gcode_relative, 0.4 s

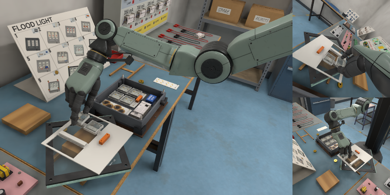R 682 278 83, 1 4 -100, -11 99 4, 6, tips 23 59 144, 28 117 150, 7 53 89, -14 49 80. Base. Camera 219 690 576, 42 -71 -57, -81 -58 13

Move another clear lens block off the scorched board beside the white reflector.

G91 G1 X-1.4 Y2.2 Z-11.5 A-0.2 B0.2 C0.0 S0.0
